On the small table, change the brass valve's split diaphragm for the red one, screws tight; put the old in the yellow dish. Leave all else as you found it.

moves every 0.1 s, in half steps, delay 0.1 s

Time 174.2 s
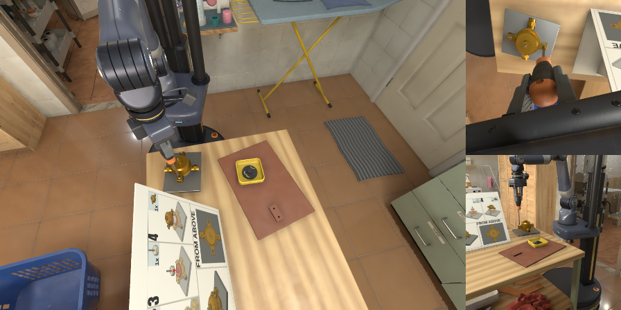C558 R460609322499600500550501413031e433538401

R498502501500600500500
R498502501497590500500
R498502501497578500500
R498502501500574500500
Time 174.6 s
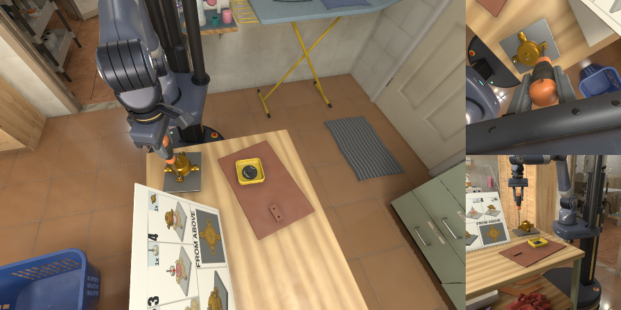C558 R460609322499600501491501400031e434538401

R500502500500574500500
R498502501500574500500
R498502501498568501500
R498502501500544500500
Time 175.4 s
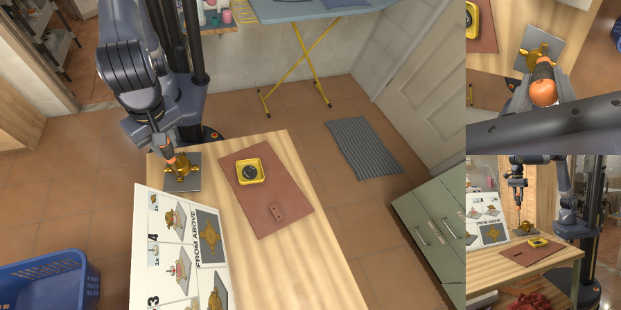C558 R460609322499600501428500430031e434538400

R497494502499492498500
R496480505496490498500
R495466511493482497500
R495468513494448499500
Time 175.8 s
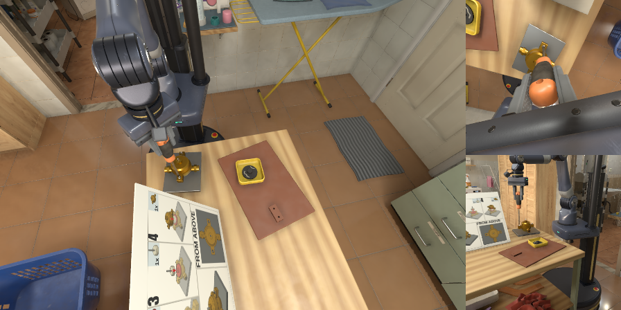C558 R460606322500600499433500426031e433537402

R494474512496412501500
R495476511494396502500
R495476511494394502500
R497478509495394503500
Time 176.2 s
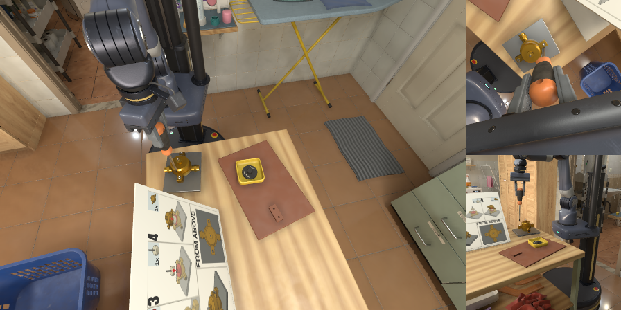C558 R459601325501600495493495400031e431535407

R497480509495394503500
R496482512496394505500
R495486513496394505500
R497492517497392507500
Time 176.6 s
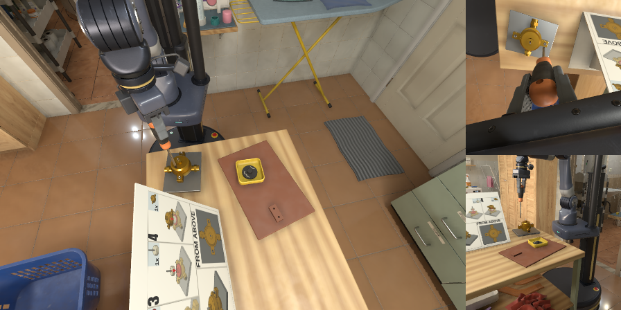C558 R459597327502600493567493426031e430534410

R498496518497394507500
R499498520499394508500
R499498520499394508500
R499498520499394506500
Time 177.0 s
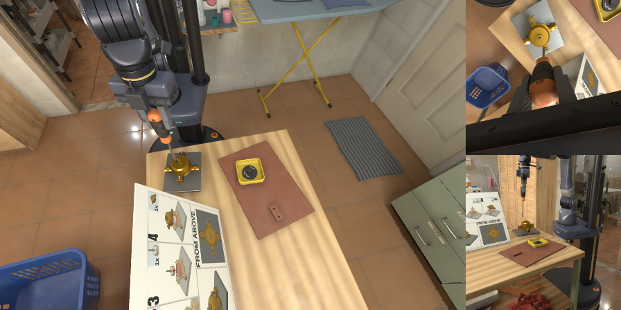C558 R459596330502600493599497488031e429533414

R497498519499394506500
R498498521499392506500
R498500521500392507500
R498500521499394506500
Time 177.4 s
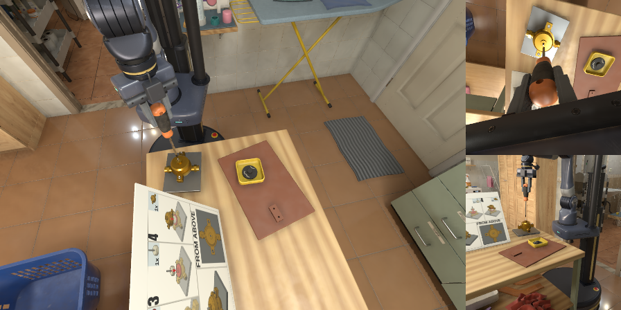C558 R459596335503600494569503572031e428533417

R498498521499396506500
R498498521499394506500
R498498521499392506500
R498500521498392504500
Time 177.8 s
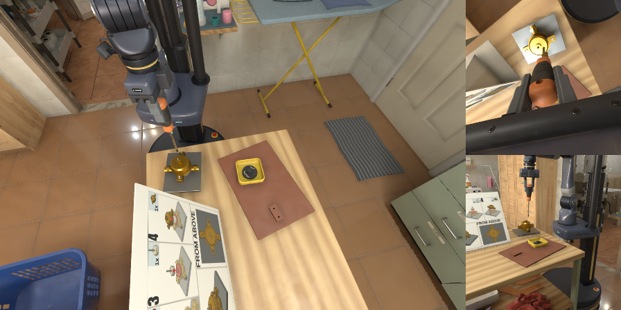C558 R459596339502600495495505600031e427532421

R498500518500392503500
R499506516501392504500
R500512510503394505500
R499514506504394502500
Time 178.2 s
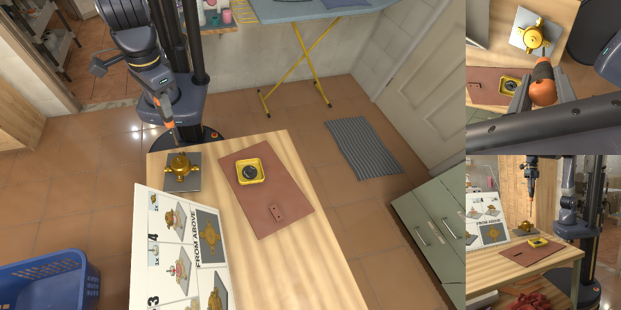C558 R458597343502600496430504572031e426532423

R500516503504398502500
R498514504501418502500
R498508504501440502500
R497502502503468500500
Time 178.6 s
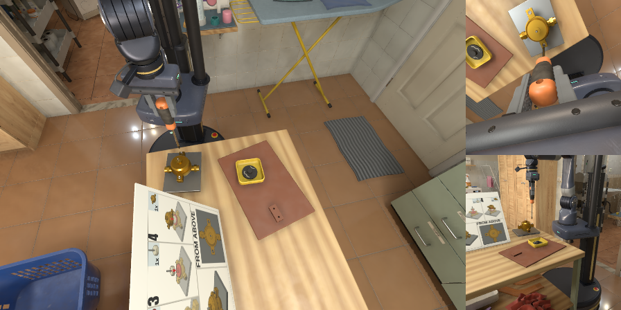C558 R459601344501600500400501501031e427532422

hold
hold
hold
R500510500497524500500
